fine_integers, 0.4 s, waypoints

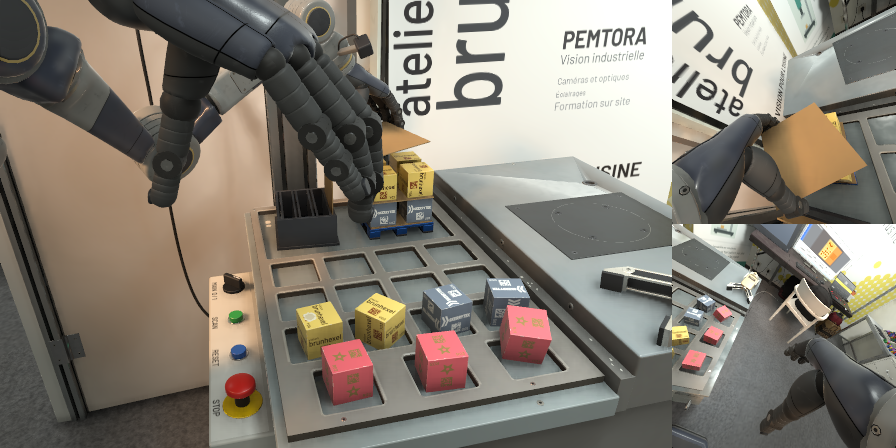R 398 -24 1040, 0 0 -100, 100 0 0, 96, tips 15 -12 123, 21 106 124, 4 106 125, -13 107 122, -28 104 102. L 478 614 876, 3 -5 -100, -76 -65 1, 96, tips 15 16 120, 21 -114 119, 4 -112 121, -12 -112 119, -28 -108 100. Base. Camera 458 -308 1157, -5 89 -44, 100 4 -2
39818,-2366,104011,22213,22209,-41,9600,1494,-1204,12306,2111,10564,12424,394,10632,12532,-1255,10668,12163,-2815,10436,10223,47784,61439,87592,28212,-13085,689,9600,1547,1589,11989,2125,-11436,11904,409,-11221,12079,-1227,-11247,11856,-2794,-10789,9990,0,0,0

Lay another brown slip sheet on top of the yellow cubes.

39828,-2368,104002,22212,22207,-38,9600,1492,-1200,12307,2112,10562,12425,393,10631,12533,-1256,10666,12164,-2816,10434,10224,50298,62284,86893,25311,-18372,192,9600,1401,1135,12087,2101,-10718,12192,407,-11169,12073,-1276,-11016,11956,-2793,-10787,9993,-22,6,-1
